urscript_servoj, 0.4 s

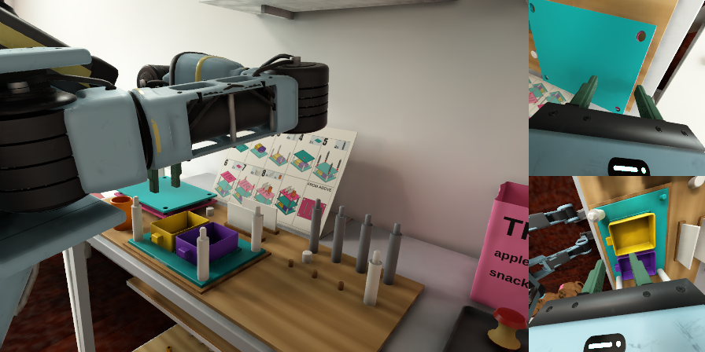R joints 125 18 -90 115 -82 89 8, 376 -17 170, 0 0 -100, 100 -2 0, 43. L joints 107 57 -84 81 104 -78 20, 562 342 84, 0 -35 -94, 2 94 -35, 66. Torso joints 402. Base. Camera -61 -621 417, 76 58 -29, 62 -78 5
servoj([2.1829, 0.3093, -1.5662, 2.0107, -1.4266, 1.5612, 0.1482]) # right
rq_move(155) # right
servoj([1.8667, 0.9905, -1.4673, 1.4164, 1.8117, -1.3670, 0.3553]) # left
rq_move(102) # left
set_torso([0.402])
set_base([0.000, 0.000, 0.0000])

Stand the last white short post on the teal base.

servoj([2.1679, 0.6425, -1.5635, 2.0884, -1.4391, 1.5978, -0.1040]) # right
servoj([1.8678, 0.9889, -1.4669, 1.4135, 1.8124, -1.3708, 0.3551]) # left
set_base([0.000, 0.000, 0.0003])
